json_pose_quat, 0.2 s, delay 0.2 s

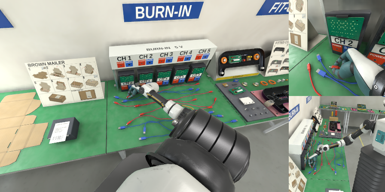R 511 -424 14, 31 57 -77, 88 -48 0, 2, tips 16 34 124, 16 57 125, 7 44 65, -9 41 58, -21 40 52. Base. Head -49 49. Camera 53 -64 688, 42 -49 -76, -75 -66 2
{"arm": {"position": [0.511, -0.424, 0.014], "rotation": [0.175, -0.807, -0.481, -0.294], "gripper": 0.002, "thumb": [0.016, 0.034, 0.124], "index": [0.016, 0.057, 0.125], "middle": [0.007, 0.044, 0.065], "ring": [-0.009, 0.041, 0.058], "little": [-0.021, 0.040, 0.052]}, "base": [0.000, 0.000, 0.000], "head": [-0.851, 0.848]}

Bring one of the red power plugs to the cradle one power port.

{"arm": {"position": [0.500, -0.419, 0.038], "rotation": [0.155, -0.841, -0.422, -0.301], "gripper": 0.000, "thumb": [0.016, 0.041, 0.122], "index": [0.018, 0.050, 0.123], "middle": [0.007, 0.044, 0.064], "ring": [-0.010, 0.042, 0.057]}}
